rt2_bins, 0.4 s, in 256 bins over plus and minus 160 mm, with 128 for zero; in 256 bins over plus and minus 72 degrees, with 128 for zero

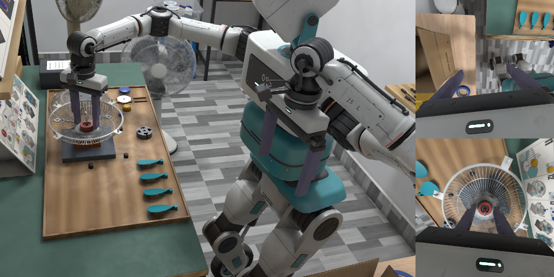R 561 -318 103, 0 0 -100, 75 -67 0, 52. L 281 279 307, 0 0 -100, 0 -100 0, 128. Base. Camera 788 804 865, -42 -70 -58, -89 45 10

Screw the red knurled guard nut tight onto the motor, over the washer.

0 128 128 128 128 128 206 152 128 128 128 128 128 128 0 128 128 128
